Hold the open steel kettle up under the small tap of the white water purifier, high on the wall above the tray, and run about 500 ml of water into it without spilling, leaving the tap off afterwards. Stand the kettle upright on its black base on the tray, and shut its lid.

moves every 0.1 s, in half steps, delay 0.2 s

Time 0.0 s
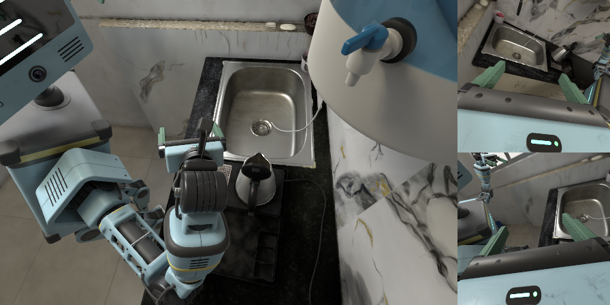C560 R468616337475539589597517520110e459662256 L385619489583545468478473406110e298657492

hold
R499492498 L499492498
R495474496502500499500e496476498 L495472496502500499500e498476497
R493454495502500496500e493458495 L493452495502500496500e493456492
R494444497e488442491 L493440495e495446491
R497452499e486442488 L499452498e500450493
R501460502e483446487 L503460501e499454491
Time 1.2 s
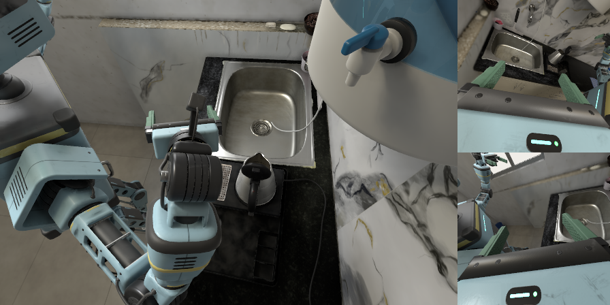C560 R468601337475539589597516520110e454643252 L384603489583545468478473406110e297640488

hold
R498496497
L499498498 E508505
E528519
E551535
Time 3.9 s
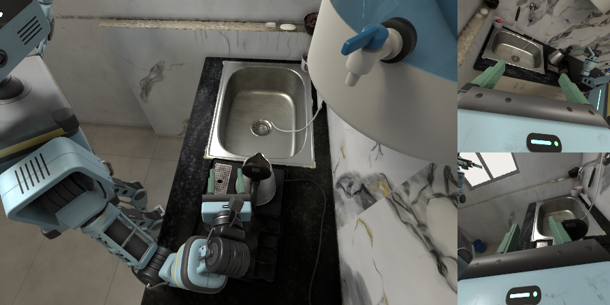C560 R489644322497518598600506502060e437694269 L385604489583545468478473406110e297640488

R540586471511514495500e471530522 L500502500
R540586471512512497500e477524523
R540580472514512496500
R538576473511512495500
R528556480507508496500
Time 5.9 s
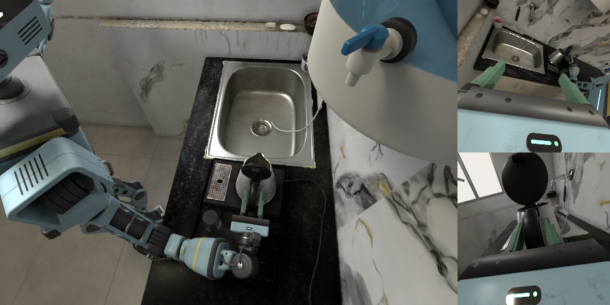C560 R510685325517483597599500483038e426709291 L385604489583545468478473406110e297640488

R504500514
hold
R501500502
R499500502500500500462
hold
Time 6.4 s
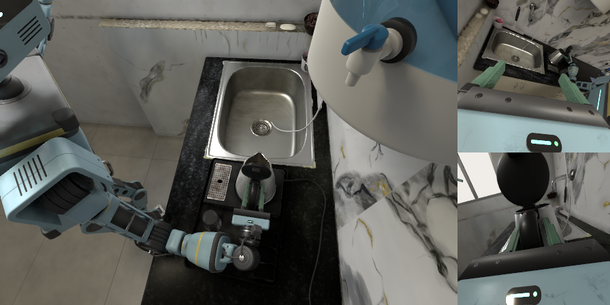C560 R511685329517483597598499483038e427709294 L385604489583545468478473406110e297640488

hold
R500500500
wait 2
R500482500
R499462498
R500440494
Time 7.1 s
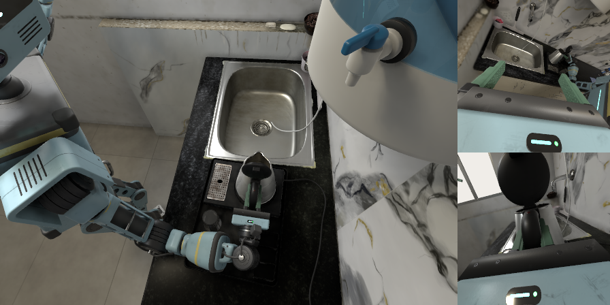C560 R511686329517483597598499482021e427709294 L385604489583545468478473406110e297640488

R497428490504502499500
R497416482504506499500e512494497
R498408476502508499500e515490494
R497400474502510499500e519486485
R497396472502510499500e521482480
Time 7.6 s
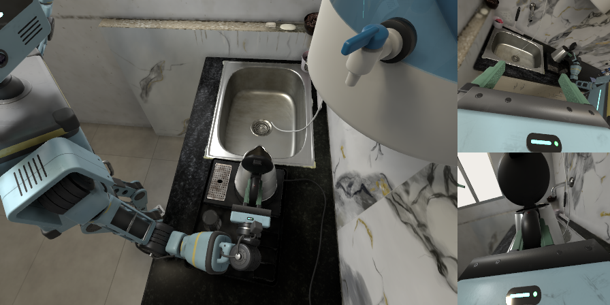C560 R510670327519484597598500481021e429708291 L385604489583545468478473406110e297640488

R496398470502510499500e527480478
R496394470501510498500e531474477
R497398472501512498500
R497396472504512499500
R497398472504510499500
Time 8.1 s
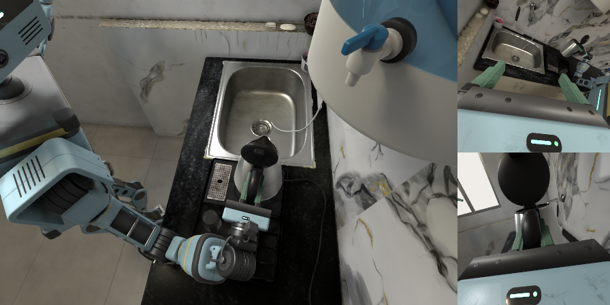C560 R509646320526485595596500473021e437702285 L385604489583545468478473406110e297640488

R497396472502510499500
R497398472502510499500e539448469
R494396471501510498500e538444471
R497396472501510498500
R497396472502512499500
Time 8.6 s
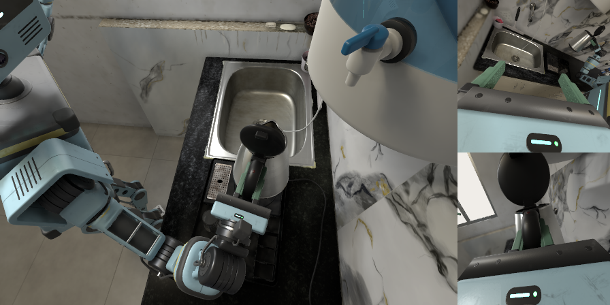C560 R508616312536485592593501463021e446689275 L385604489583545468478473406110e297640488

R497398472502512499500
R495396472501510498500
R495402474503510497500
R496410476504510499500
R497430482502506499500
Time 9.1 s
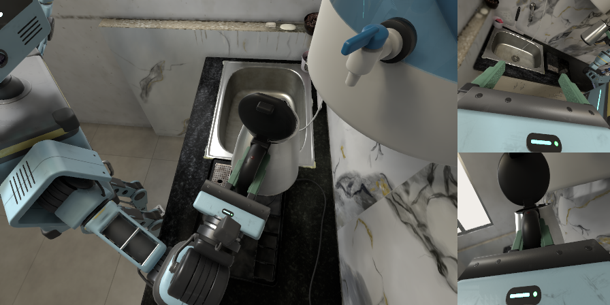C560 R506588304545486588589500455021e454668263 L385604489583545468478473406110e297640488

R499454488501504498500
R500476494
hold
hold
hold
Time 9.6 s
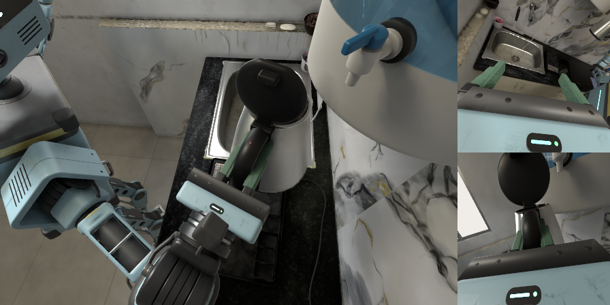C560 R506572300550485586587500450021e454655256 L385604489583545468478473406110e297640488

hold
R498496501504500499500
R498496501504502499500
R498492501502508499500
R496486499501514502500
R494480500497522505500
R494476500495528505500
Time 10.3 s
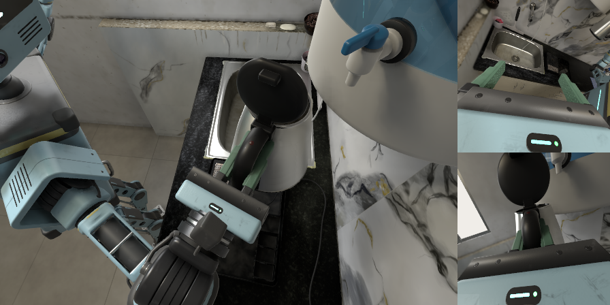C560 R506572300552485584585500448021e454655255 L385604489583545468478473406110e297640488

R494472500495530505500
R496472499496532507500
R496472501496532507500
R497472503496532507500
R497472503496532507500
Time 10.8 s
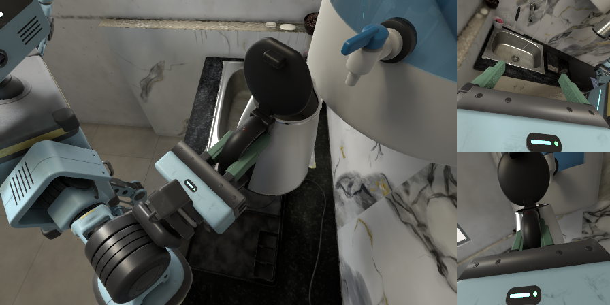C560 R504566300572493569569502428021e451646249 L385604489583545468478473406110e297640488

R497470503496534507500
R497470505496534507500
R498470507493532506500
R500472508493530506500
R502472508495530505500
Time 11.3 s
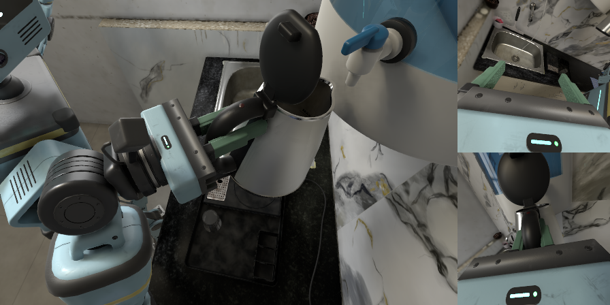C560 R504559301590503543543503410021e445627243 L385604489583545468478473406110e297640488

R507476504497524505500
R512480499497518505500
R519482495499512502500
R523484494498506501500
R519488493
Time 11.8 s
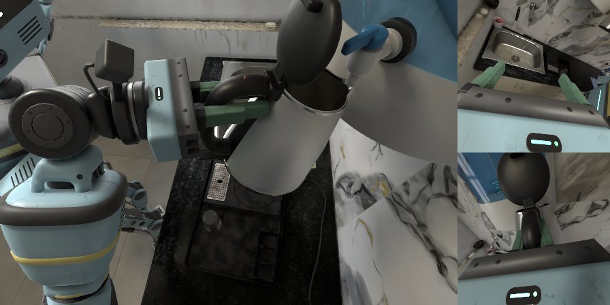C560 R505554303597511521521501402021e437606243 L385604489583545468478473406110e297640488

R510492491501498502500
R504494493501496502500
R502494493498496501500
R502496493498496501500
R502496493501496502500
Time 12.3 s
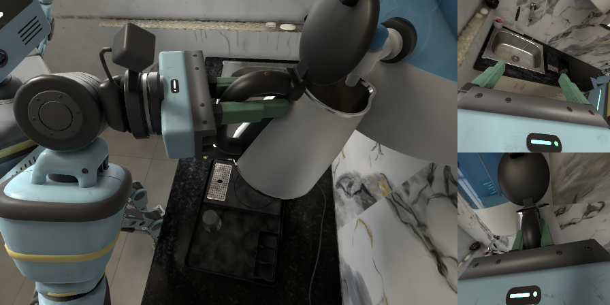C560 R510551301597514518518500402021e437603245 L385604489583545468478473406110e297640488

R505498495501496502500
R505498495501494502500
R505498496501494502500
R506498498499496502500
R504498501499496502500
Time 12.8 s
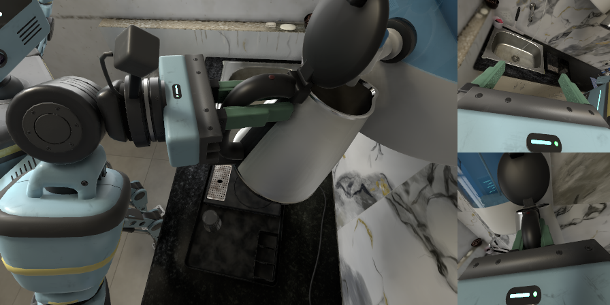C560 R511551299596516522522500403021e437604244 L385604489583545468478473406110e297640488

R504500501499494502500
R506500500499494502500
R508500500499494502500
R508500500
R506500500499496502500
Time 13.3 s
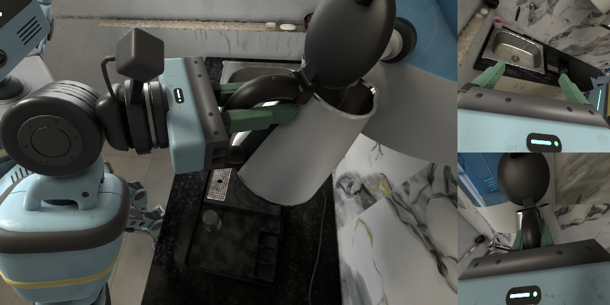C560 R512550298595518526527500404021e437604244 L385604489583545468478473406110e297640488

hold
hold
hold
R498498501500496500500
R496498499500492500500
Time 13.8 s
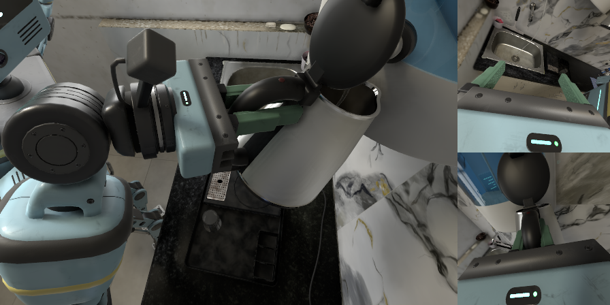C560 R513550297594519529529499404021e437604244 L385604489583545468478473406110e297640488

R497498497499492498500
R496498495501492498500
R498498492501488498500
R499496490503484495500
R504498484502478493500
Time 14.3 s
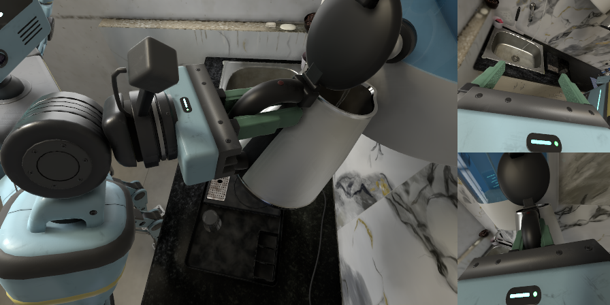C560 R512551297592519534535499406021e438606244 L385604489583545468478473406110e297640488

R507500481504472493500
R509502481505468495500
R508500483505468495500
R508500483504470493500
R510500485504472493500
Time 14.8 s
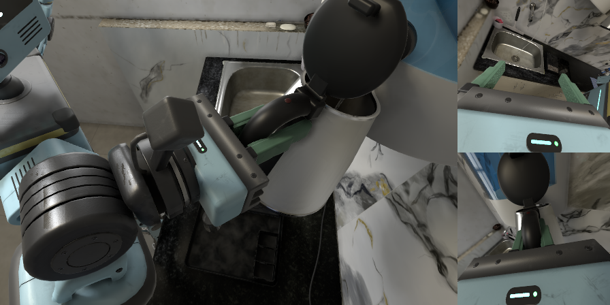C560 R514551292583515554555500417021e440613243 L385604489583545468478473406110e297640488

R515500486505470495500
R517498485505470495500
R519500485503470497500
R519500487503470497500
R519498487505470495500
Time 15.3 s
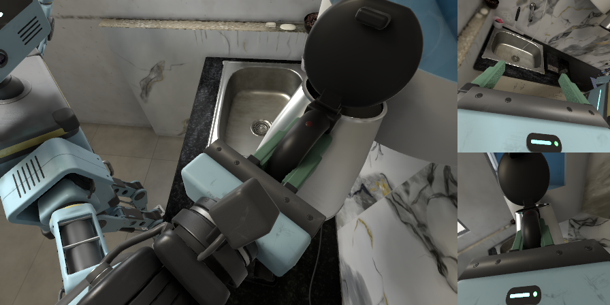C560 R518552288564510576577500436021e441613244 L385604489583545468478473406110e297640488

R519496487505472495500
R516496489505478496500
R511494495505486496500
R504496499503494497500
hold
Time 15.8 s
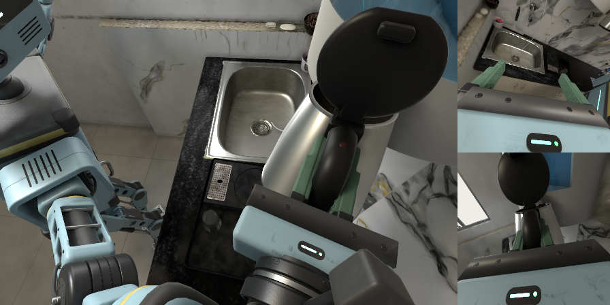C560 R523553284542507591591499458021e445600253 L385604489583545468478473406110e297640488

R498496499502498499500
R499496498
hold
hold
hold
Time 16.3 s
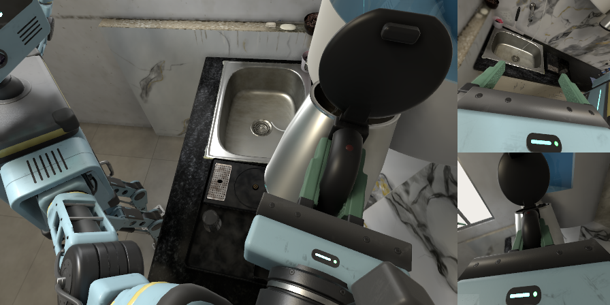C560 R524552284538506592592499462021e447597257 L385604489583545468478473406110e297640488

hold
R498496499
hold
R498494501
hold
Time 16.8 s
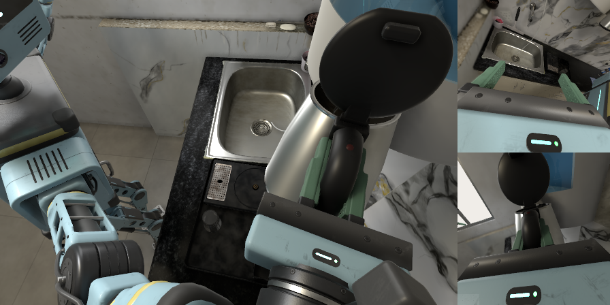C560 R524552284538506592592499462021e447597257 L385604489583545468478473406110e297640488

hold
hold
hold
hold
hold
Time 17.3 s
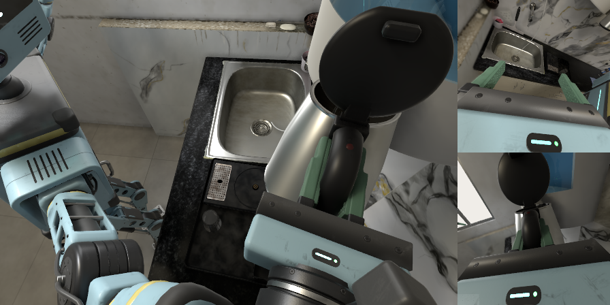C560 R524552284538506592592499462021e447597257 L385604489583545468478473406110e297640488

hold
hold
hold
hold
hold
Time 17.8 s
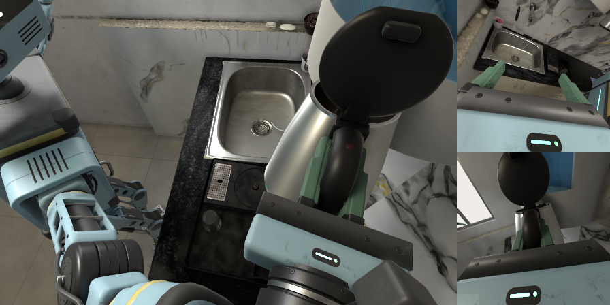C560 R524552284538506592592499462021e447597257 L385604489583545468478473406110e297640488

hold
hold
hold
hold
hold
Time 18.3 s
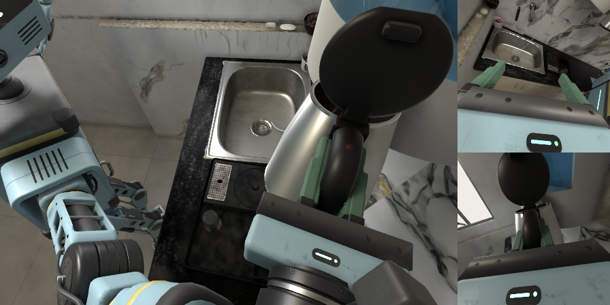C560 R524552284538506592592499462021e447597257 L385604489583545468478473406110e297640488

hold
hold
hold
hold
hold
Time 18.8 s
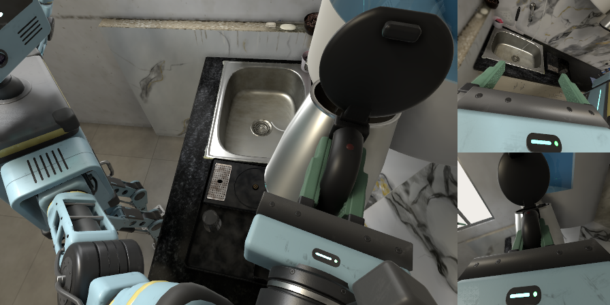C560 R524552284538506592592499462021e447597257 L385604489583545468478473406110e297640488

hold
hold
hold
hold
hold
